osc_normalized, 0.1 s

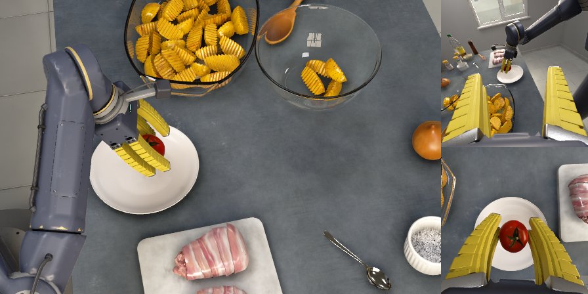R 524 -216 69, 46 -4 -89, -10 -99 0, 53. L 457 106 272, -8 -97 -21, -99 10 -6, 110. Camera 536 -906 1076, 8 56 -83, 99 -15 -1

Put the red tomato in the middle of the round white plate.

[-0.014, 0.002, -0.069, 0.000, 0.000, 0.000, 0.10, 0.000, 0.000, 0.000, 0.000, 0.000, 0.000, -1.00]
